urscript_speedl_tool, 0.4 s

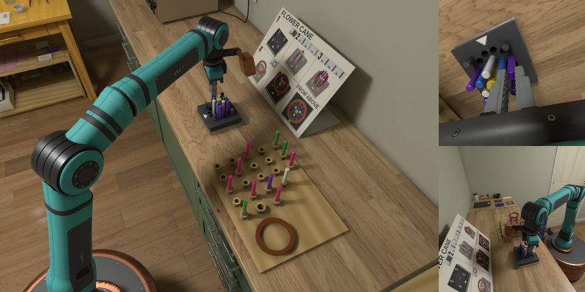R -23 743 876, 0 100 0, -24 0 97, 11. Camera 861, 0 77 64, 100 0 0

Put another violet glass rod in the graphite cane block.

speedl(in_tool([0.000, 0.000, 0.002, 0.00, 0.00, 0.00]), a=5)
rq_move(255)
